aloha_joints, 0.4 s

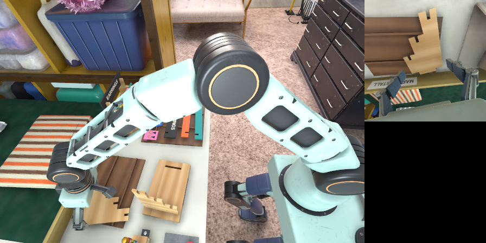R joints 4 44 16 81 -16 39 8, 690 76 54, 31 5 -95, -16 99 -1, 122. Torso joints 273. Base. Camera 334 208 642, 11 -63 -77, -99 -9 -7
[0.069, 0.763, 0.278, 1.422, -0.285, 0.677, 0.136, 0.89, 0.273, 0.000, 0.000, 0.000]

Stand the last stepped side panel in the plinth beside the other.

[0.072, 0.795, 0.276, 1.430, -0.283, 0.641, 0.132, 0.89, 0.273, 0.000, 0.000, 0.000]
